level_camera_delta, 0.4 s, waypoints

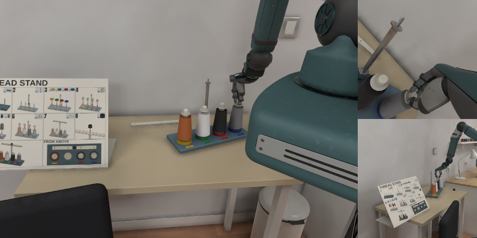R 252 375 949, 9 99 9, -14 -8 99, 8, tips 15 33 124, 24 56 124, 6 55 125. Base. Camera 1309, 1 44 90, 100 -3 0

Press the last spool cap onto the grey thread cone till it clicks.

R500521500501500500492t501512496i499496499m500494498 B501500500
